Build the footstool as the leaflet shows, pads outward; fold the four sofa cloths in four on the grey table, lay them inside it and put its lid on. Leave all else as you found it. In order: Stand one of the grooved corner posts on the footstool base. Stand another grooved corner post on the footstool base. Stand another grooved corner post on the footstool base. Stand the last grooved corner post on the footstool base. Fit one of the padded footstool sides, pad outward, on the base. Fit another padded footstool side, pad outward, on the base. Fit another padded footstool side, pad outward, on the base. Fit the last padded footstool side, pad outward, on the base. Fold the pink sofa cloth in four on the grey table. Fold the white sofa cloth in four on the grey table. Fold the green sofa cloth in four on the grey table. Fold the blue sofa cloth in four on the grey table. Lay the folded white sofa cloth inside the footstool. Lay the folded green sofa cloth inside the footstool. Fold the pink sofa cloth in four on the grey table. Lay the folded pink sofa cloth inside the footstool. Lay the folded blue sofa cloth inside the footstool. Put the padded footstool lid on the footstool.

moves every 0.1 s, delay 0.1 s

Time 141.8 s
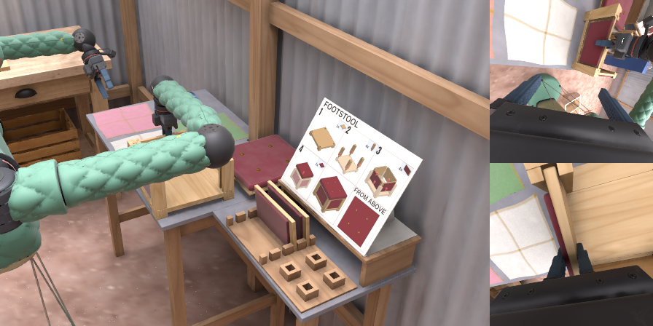C532 R428740677500600500545500410021e475674560 L372708714543576451537436433110e223681732

hold
hold
hold
hold
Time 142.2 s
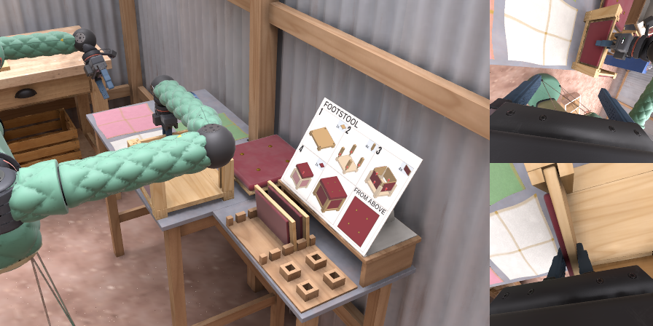C532 R429740677500600500545500410021e475674559 L372708714543576451537436433110e223681732

R499499498500500500513
hold
hold
hold
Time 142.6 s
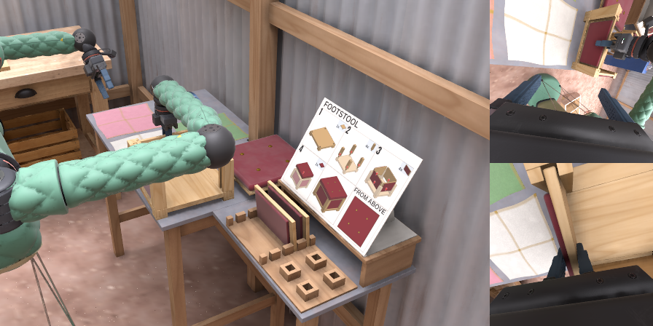C532 R429740677500600500545500410034e475674559 L372708714543576451537436433110e223681732

hold
hold
R500494499
R500488499
R499481499
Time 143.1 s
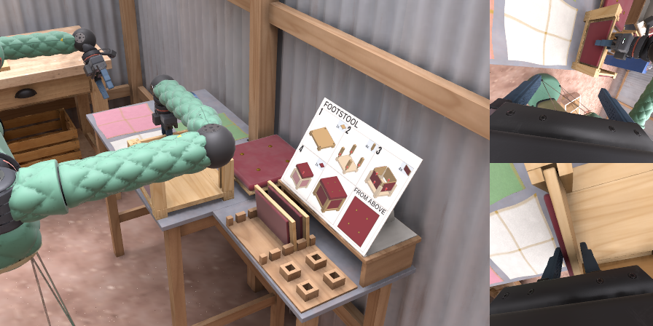C532 R429738677500600500545500410034e475673559 L372708714543576451537436433110e223681732

R499476499
R500470498500501500500
R502467497500502500500e498485501
R510471489500505500500e501485493
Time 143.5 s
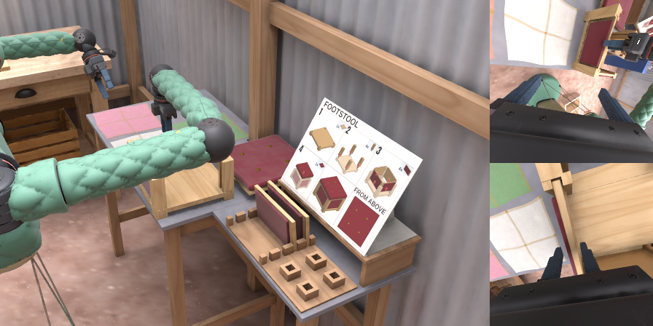C532 R429727677500600500543500410034e475667558 L372708714543576451537436433110e223681732

R518477480500508500500
R527487471500513500500
R533495465500516500500
R535499463500517500500e510501465
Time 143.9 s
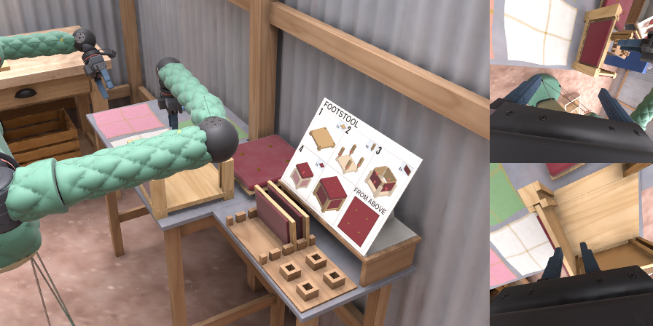C532 R440721666500600500527500404034e479664545 L372708714543576451537436433110e223681732

R534499463500517500500e509500463
R534498464500517500500e508502463
R535499463500517500500e507503462
R535499463500516500500e505503465
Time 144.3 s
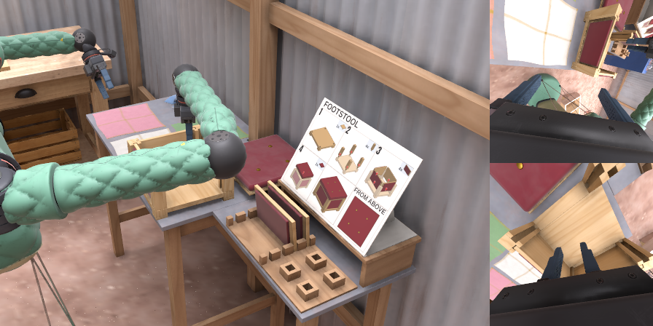C532 R455721650500600501502501400034e483664526 L372708714543576451537436433110e223680731

R535498463500516500500e504503464
R534498463500517500500e503505465
R534499463499517500500e502504466
R534499463499517500500e500502469
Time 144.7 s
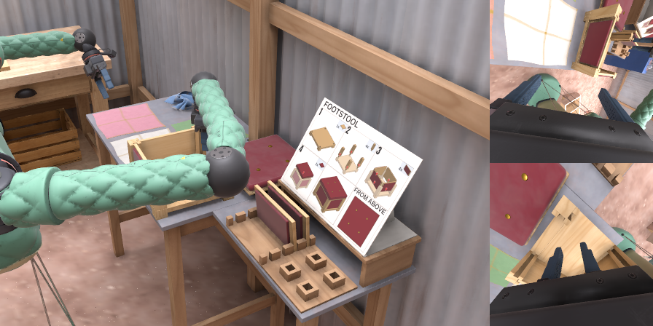C532 R470721635500600500477500403034e484664509 L372708714543576451537436433110e223680731

R535498463500517500497e499501468
R535499463500517500500
R536498463500517500500
R535499463500517500500
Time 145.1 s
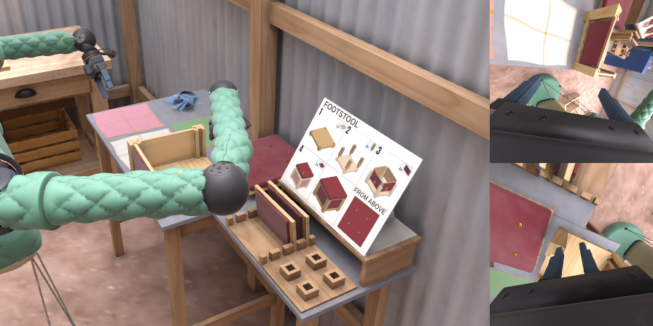C532 R485721620500600500453500412031e483665493 L372708714543576451537436433110e223681731

R535498463500517500500e496502471
R534499463500517500500
R535498462500517500500
R535499463500517500500
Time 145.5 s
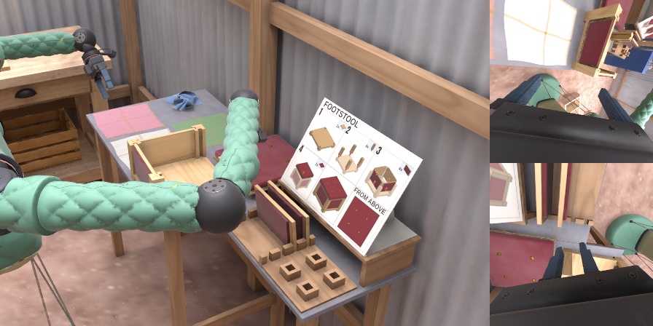C532 R500721604500600500432500426031e481666478 L372708714543576451537436433110e223681731

R536499463500517500500e495502479
R535499463500517499500
R532500465500516499500
R525507473500512500500
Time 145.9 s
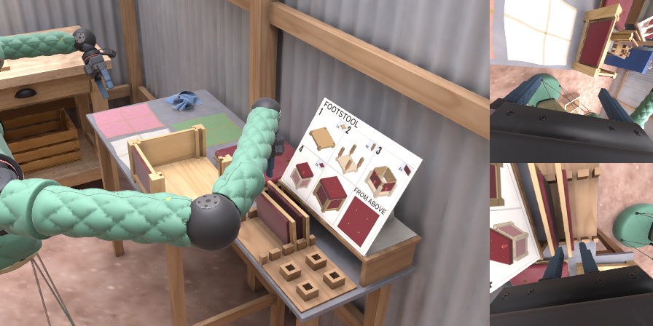C532 R515721589500600501416500446031e478667467 L372708714543576451537436433110e223681731

R516513482499508500500
R508518490
R503520496e502506504
R500517499
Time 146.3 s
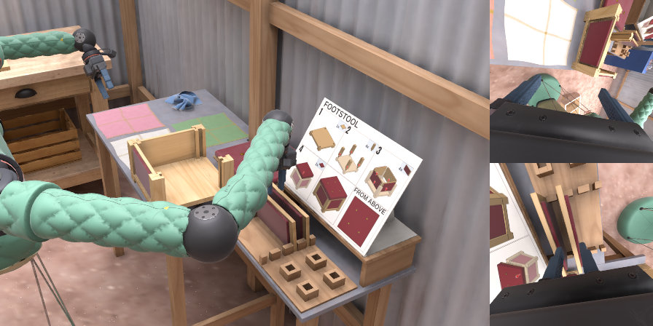C532 R520729584500600500412500452031e478670465 L372708714543576451537436433110e223681731

R499511499
R499506498
R499501498501501500500
hold
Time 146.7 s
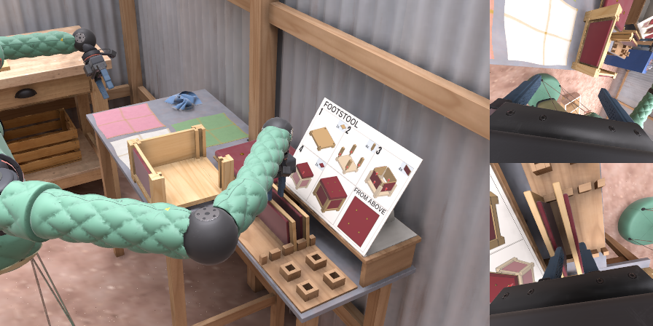C532 R520732584500600500412500452031e478671464 L372708714543576451537436433110e223681731

R500498499
hold
hold
R499503498500499500500
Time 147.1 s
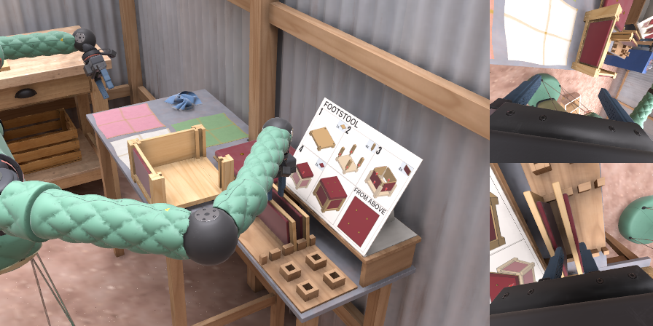C532 R520732584500600500412500452031e478671465 L372708714543576451537436433110e223681731

R498508497
R497515497500499500500
R498521497500499500500
R498524498
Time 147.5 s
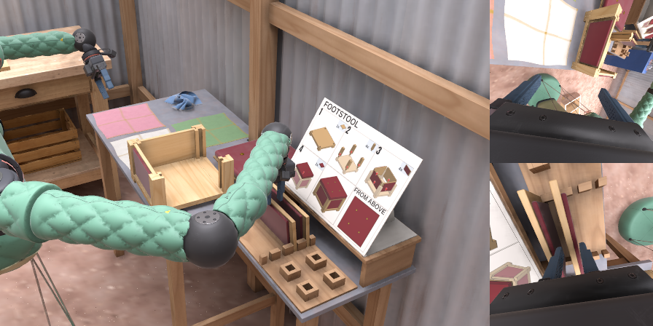C532 R519738584500600500413500451031e478674464 L372708714543576451537436433110e223681731

R499522498
R499518499e502506505
R500511499
R500505499
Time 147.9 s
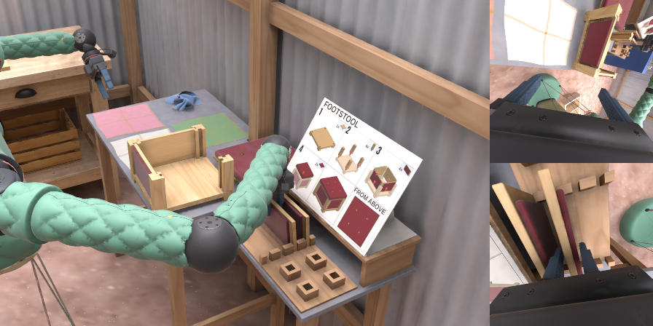C532 R519746584500600500413500451031e478677464 L372708714543576451537436433110e223681731

hold
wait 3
R501498499500500499494
R502498500
R502499501500500500492
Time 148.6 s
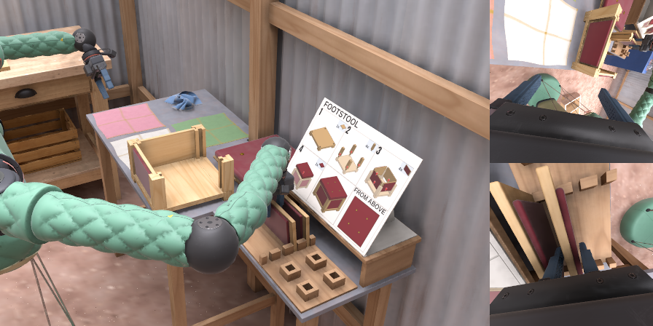C532 R520747584501600500413500451031e478677465 L372708714543576451537436433110e223681731

R502499501
R502499500
hold
hold
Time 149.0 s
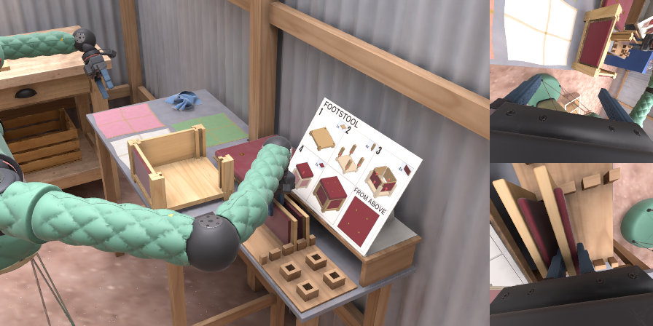C532 R521747584500600500413500451023e478677466 L372708714543576451537436433110e223681731

hold
R499499499500500500477
hold
hold
hold
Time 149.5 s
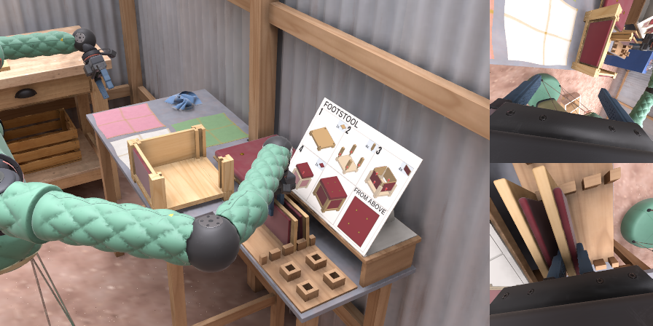C532 R521747585500600500413500451021e478677466 L372708714543576451537436433110e223681731

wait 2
R500494498
R500488498
R499480498
R499475499
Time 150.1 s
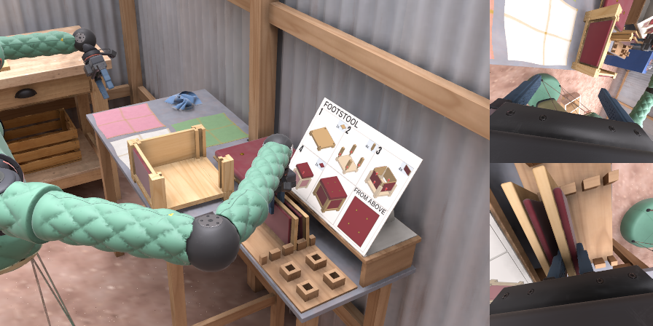C532 R521743584500600500413500451021e478676465 L372708714543576451537436433110e223681731

R499469499
R499463499e500486503
R500455499e500481505
R500451498
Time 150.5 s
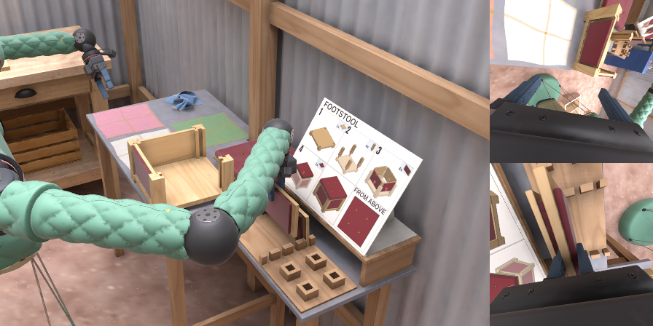C532 R520728584500600500413500451021e478670465 L372708714543576451537436433110e222680731

R500448499
R499448499500499500500
R496454500500497500500e500482508
R492462502500495500500
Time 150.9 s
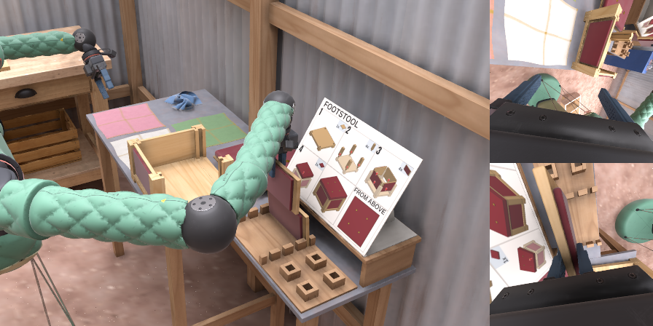C532 R520707585500600500414500449021e477662466 L372708714543576451537436433110e223681731

R485474507500490500500
R478487511500486500500
R474495513500483500500
R473497514500482500500
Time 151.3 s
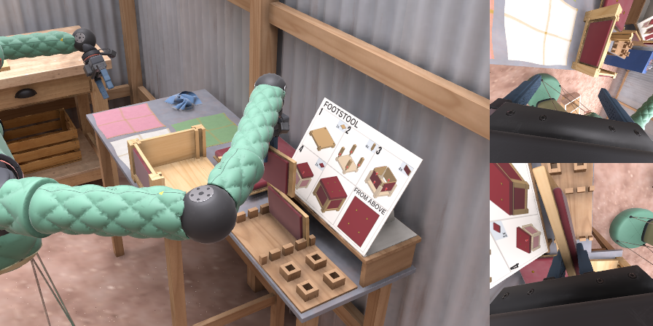C532 R512701589501600500425500434021e477659468 L372708714543576451537436433110e223681731

R472498514501482500500
R472498514501482500500e504499514
R472498513500482500500e504498515
R472497513500482500500e504499515
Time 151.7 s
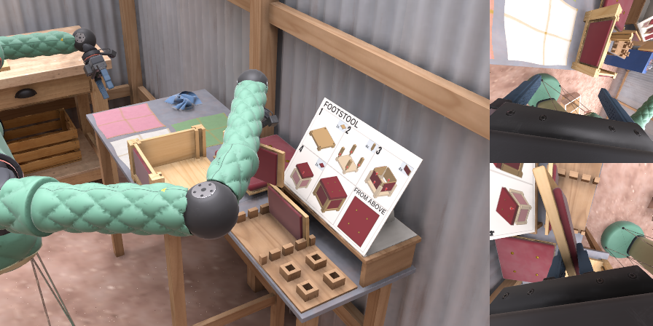C532 R500700596501600500446501416021e478659471 L372708714543576451537436433110e223680731

R472498514500481501500e504499515
R473498514500481501500
R473498514500482500500
R472498514500482500500
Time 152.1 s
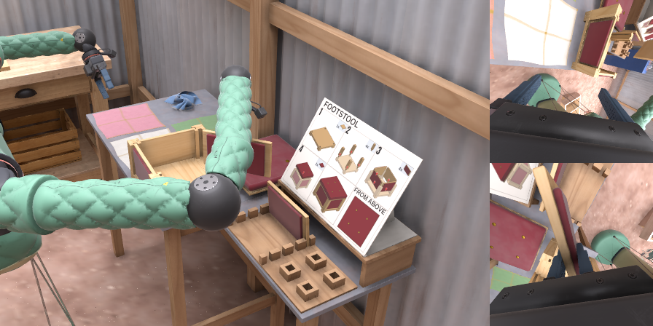C532 R488700603501600500472500404021e479658477 L372708714543576451537436433110e223680731

R472497514500482500500
R472497514501481500500
R472498514501481500500
R472498514500482500500e504499521
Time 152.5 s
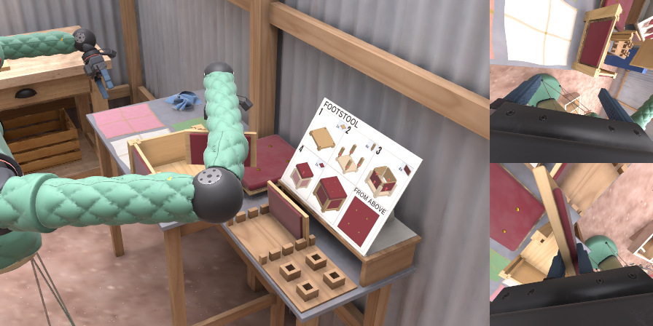C532 R476700609501600501499501400021e481658483 L372708714543576451537436433110e223680731

R472497514500482500500e503496522
R472497514500482501500
R472498513500481501500
R474498513500482500500
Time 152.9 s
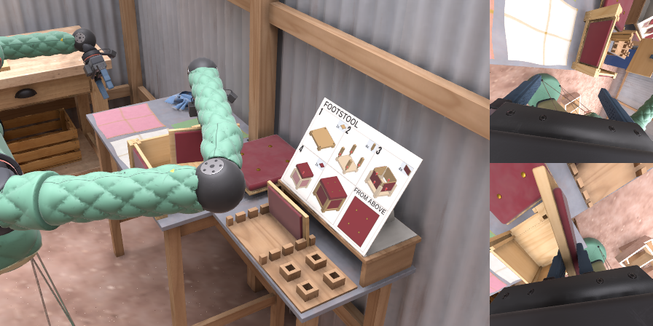C532 R464700616500600500526500404021e482657491 L372708714543576451537436433110e223681731

R478501511500485500500
R482505508500489500500
R488509504501493500500
R493511502501495500500
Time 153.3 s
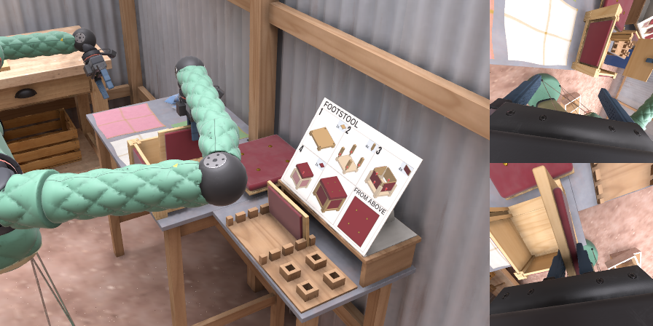C532 R457702620500600500543500410021e483658496 L372708714543576451537436433110e223681732

R497511500
R498509499
R499505499
hold
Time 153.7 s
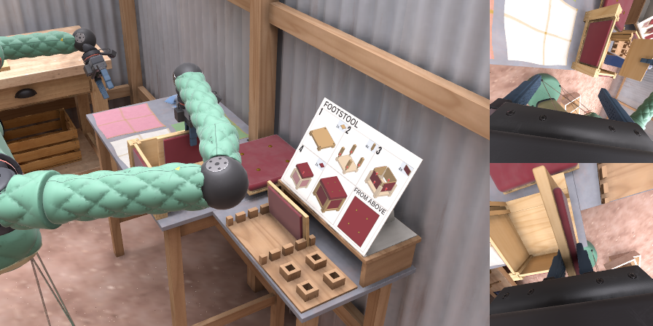C532 R456707621500600501545501411021e483661497 L372708714543576451537436433110e223681731

hold
hold
R499500498
R499502499499500500500
R500503499
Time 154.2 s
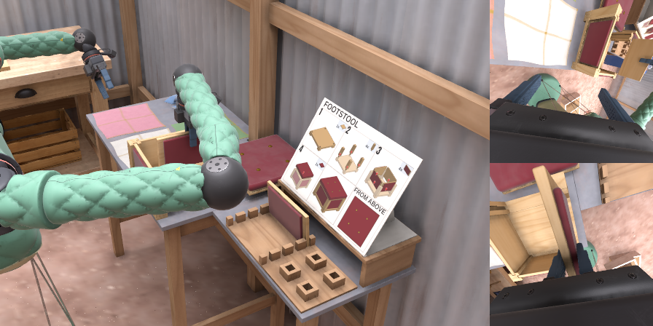C532 R456708621500600500545500411021e483661497 L372708714543576451537436433110e223681731

R500503499
hold
hold
hold
